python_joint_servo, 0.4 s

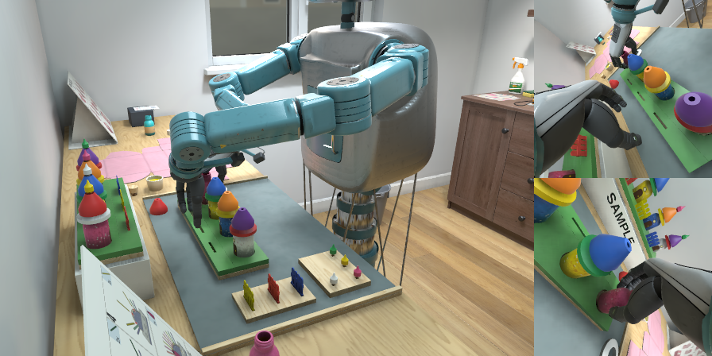R joints 79 1 -94 89 31 -104 79, 493 -2 78, 1 -37 -93, 100 -1 2, 36, tips 13 20 124, 22 70 125, 4 72 125. L joints 91 35 -92 52 126 -73 -81, 587 228 125, 0 0 -100, 0 100 0, 60, tips 16 -9 125, 21 -84 126, 4 -84 126. Torso joints 295. Base. Camera 753 1012 520, -37 -85 -37, -92 40 -1
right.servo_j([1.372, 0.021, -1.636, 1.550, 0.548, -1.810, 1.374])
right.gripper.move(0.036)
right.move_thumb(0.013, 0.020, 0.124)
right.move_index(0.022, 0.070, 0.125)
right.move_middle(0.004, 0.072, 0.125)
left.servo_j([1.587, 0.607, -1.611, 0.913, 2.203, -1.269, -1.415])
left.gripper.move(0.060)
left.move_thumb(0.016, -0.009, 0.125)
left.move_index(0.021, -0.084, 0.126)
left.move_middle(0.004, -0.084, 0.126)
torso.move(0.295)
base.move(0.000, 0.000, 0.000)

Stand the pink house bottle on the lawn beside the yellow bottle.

right.servo_j([1.361, 0.020, -1.643, 1.538, 0.538, -1.797, 1.376])
right.gripper.move(0.021)
right.move_thumb(0.015, 0.045, 0.118)
right.move_index(0.021, 0.055, 0.121)
right.move_middle(0.004, 0.063, 0.123)
left.servo_j([1.587, 0.604, -1.611, 0.910, 2.203, -1.270, -1.416])
